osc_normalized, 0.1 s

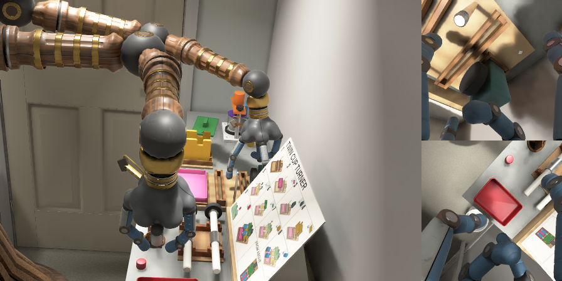R 603 -544 203, 0 21 -98, 100 -1 0, 30, tips 0 -25 179, 109 0 179, 0 25 179, 26 0 113. L 910 -5 93, 20 -13 -97, 4 99 -13, 195, tips 0 112 178, 110 0 179, 0 -108 179, 26 0 114. Base. Camera 627 -1335 826, 7 90 -43, 100 -3 9

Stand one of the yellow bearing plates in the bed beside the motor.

[0.000, 0.000, 0.000, 0.000, 0.000, 0.000, 0.70, 0.000, 0.000, 0.000, 0.000, 0.000, 0.000, 0.000, 0.000, 0.000, 0.000, 0.000, 0.000, -0.003, 0.000, 0.061, 0.000, 0.000, 0.000, -1.00, 0.000, 0.000, 0.000, 0.000, 0.000, 0.000, 0.000, 0.000, 0.000, 0.000, 0.000, 0.000, 0.000, 0.000, 0.000]
